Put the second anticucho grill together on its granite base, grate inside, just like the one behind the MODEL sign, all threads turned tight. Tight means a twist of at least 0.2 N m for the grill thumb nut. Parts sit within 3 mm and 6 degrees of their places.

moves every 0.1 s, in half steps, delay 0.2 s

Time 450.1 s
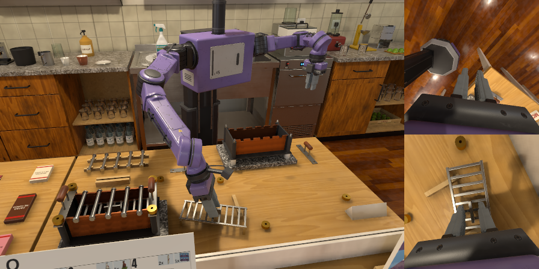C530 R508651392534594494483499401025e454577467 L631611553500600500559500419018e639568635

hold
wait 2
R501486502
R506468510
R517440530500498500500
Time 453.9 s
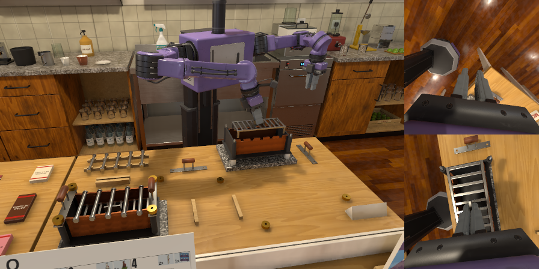C530 R556621481534594506518500402006e455560468 L631611552500600500559500419018e639568635

R499548502
R500560500
R500564500
R498554499
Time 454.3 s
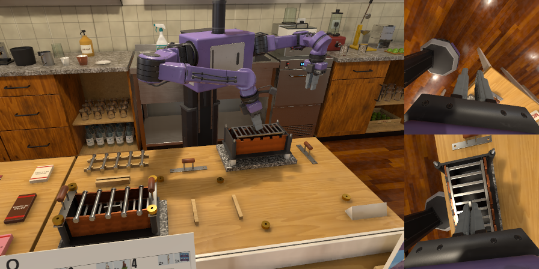C530 R556629482534594506518500402006e456562467 L631611552500600500559500419018e639568635

R498542501
R498524501
R499512502
hold
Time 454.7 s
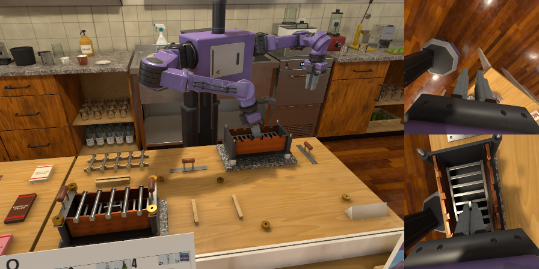C530 R556639482534594506518500402006e457567466 L631611552500600500559500419018e639568635

hold
hold
R500506500500500500513
hold
hold
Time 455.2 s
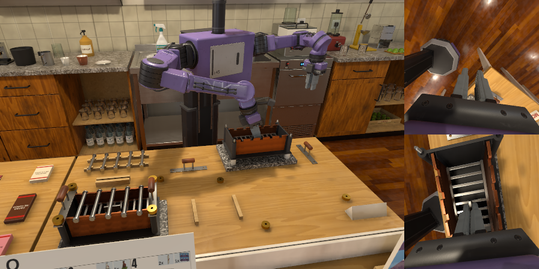C530 R556639482534594506518500402014e457567466 L631611553500600500559500419018e639568635

hold
R499490502e494502500
R499476502e496498501
R494452500
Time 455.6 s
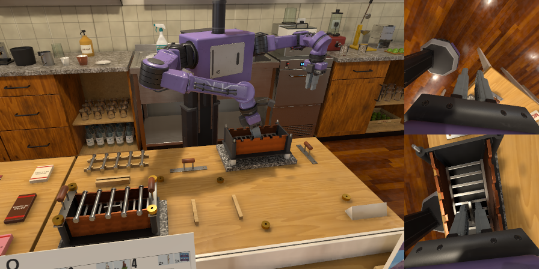C530 R556640482534594506518500402019e457567466 L631611553500600500559500419018e639568635

R487426496500504500500
R463412492499514502511
R432412483500528506500
R399430469501542511500
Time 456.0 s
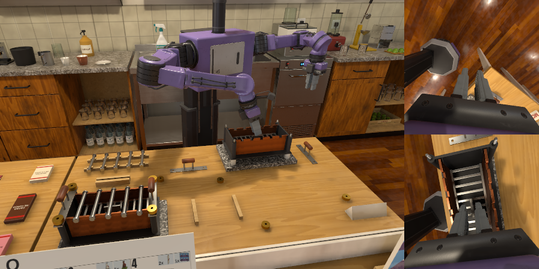C530 R554629481534594505515500401030e453563467 L631611552500600500559500420018e639567635

R374452452501554513500
R362472438502560515500
R356486428504562516500
R356494430504564516500e396534566
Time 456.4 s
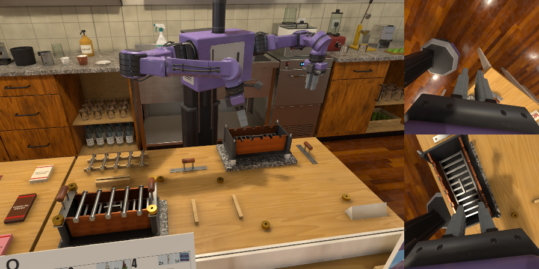C530 R534618474528596496485500401030e435560475 L631611553500600500559500419018e639567635

R352500437506564514500e404540575
R347502454506564514500
R342502472508562515500
R340502494509560513500
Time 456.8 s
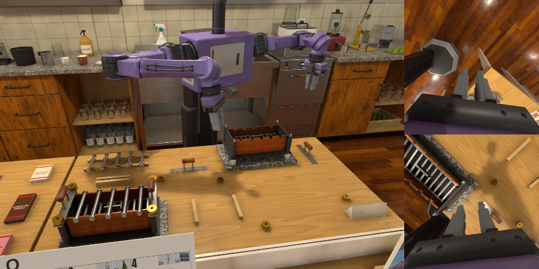C530 R508618462518598491449501414030e417566488 L631611552500600500559500419018e639568635

R340502513509558513500
R341504525509556511500e436550629
R343508534509554511500e448542637
R345518535512554510500
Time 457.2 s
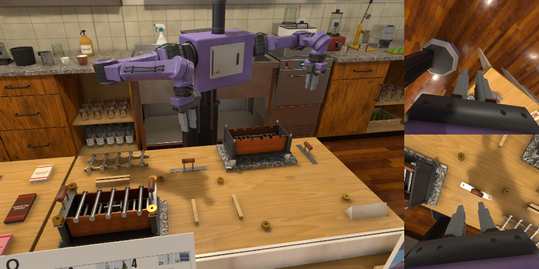C530 R480618463509599491422501437030e403577508 L631611552500600500559500419018e639568635

R349530534512552510500
R357550526510550507500
R370572517510546507500
R393588509509538505500
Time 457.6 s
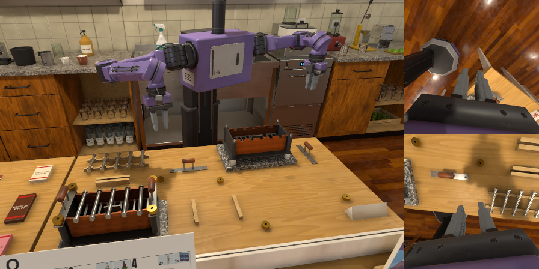C530 R453623468503600495406501465030e397582533 L631611553500600500559500419018e639568635

R422596505507530504500
R450584500505520504500
R475560499
R490534499
